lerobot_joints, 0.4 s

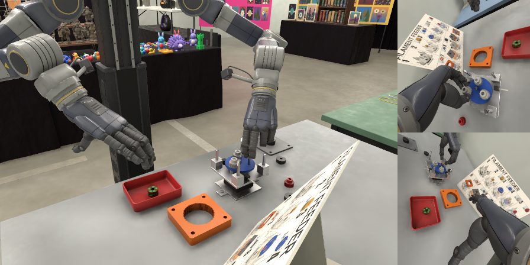R joints 77 57 -87 109 69 -67 -16, 440 -219 167, 0 0 -100, 73 69 0, 96, tips 15 -36 106, 21 130 107, 4 131 108, -12 131 105, -31 125 83. L joints 50 60 -91 93 64 -55 -7, 503 106 118, 0 0 -100, -65 76 1, 15, tips 15 -31 124, 24 -62 125, 6 -62 125, -10 -43 56, -22 -42 51. Torso joints 641. Base. Camera 955 -346 472, -75 49 -44, 55 84 0
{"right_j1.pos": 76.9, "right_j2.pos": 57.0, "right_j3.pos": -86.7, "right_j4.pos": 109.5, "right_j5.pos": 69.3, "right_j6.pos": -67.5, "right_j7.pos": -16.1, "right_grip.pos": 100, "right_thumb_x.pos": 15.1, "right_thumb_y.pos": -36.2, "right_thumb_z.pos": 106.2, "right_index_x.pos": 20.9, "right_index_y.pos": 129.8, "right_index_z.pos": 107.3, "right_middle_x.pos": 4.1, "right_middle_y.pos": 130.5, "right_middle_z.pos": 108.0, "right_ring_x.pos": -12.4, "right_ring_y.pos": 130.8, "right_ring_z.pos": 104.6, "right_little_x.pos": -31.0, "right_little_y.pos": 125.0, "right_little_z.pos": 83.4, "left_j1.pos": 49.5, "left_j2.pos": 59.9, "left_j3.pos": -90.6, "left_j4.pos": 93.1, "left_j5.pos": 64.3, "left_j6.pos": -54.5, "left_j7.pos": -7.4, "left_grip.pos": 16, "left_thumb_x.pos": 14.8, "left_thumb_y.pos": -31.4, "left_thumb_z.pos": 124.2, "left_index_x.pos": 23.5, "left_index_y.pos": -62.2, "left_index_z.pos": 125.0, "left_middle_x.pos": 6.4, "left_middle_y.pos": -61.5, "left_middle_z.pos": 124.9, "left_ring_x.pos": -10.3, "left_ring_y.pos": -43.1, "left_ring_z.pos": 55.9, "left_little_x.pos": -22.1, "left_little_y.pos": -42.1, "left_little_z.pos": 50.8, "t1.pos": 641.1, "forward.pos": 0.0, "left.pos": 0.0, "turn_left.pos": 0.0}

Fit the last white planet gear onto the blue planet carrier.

{"right_j1.pos": 76.9, "right_j2.pos": 57.0, "right_j3.pos": -86.7, "right_j4.pos": 109.5, "right_j5.pos": 69.3, "right_j6.pos": -67.5, "right_j7.pos": -16.1, "right_grip.pos": 100, "right_thumb_x.pos": 15.0, "right_thumb_y.pos": -36.3, "right_thumb_z.pos": 106.1, "right_index_x.pos": 20.8, "right_index_y.pos": 130.0, "right_index_z.pos": 107.2, "right_middle_x.pos": 4.0, "right_middle_y.pos": 130.3, "right_middle_z.pos": 107.8, "right_ring_x.pos": -12.1, "right_ring_y.pos": 130.6, "right_ring_z.pos": 103.9, "right_little_x.pos": -30.8, "right_little_y.pos": 124.7, "right_little_z.pos": 83.7, "left_j1.pos": 50.5, "left_j2.pos": 58.8, "left_j3.pos": -90.7, "left_j4.pos": 92.2, "left_j5.pos": 66.0, "left_j6.pos": -53.7, "left_j7.pos": -9.6, "left_grip.pos": 1, "left_thumb_x.pos": 15.9, "left_thumb_y.pos": -43.2, "left_thumb_z.pos": 121.0, "left_index_x.pos": 22.5, "left_index_y.pos": -56.1, "left_index_z.pos": 123.2, "left_middle_x.pos": 6.2, "left_middle_y.pos": -56.4, "left_middle_z.pos": 122.9, "left_ring_x.pos": -10.8, "left_ring_y.pos": -42.6, "left_ring_z.pos": 55.6, "left_little_x.pos": -21.5, "left_little_y.pos": -41.3, "left_little_z.pos": 51.0, "t1.pos": 641.1, "forward.pos": -0.1, "left.pos": 0.1, "turn_left.pos": 0.0}
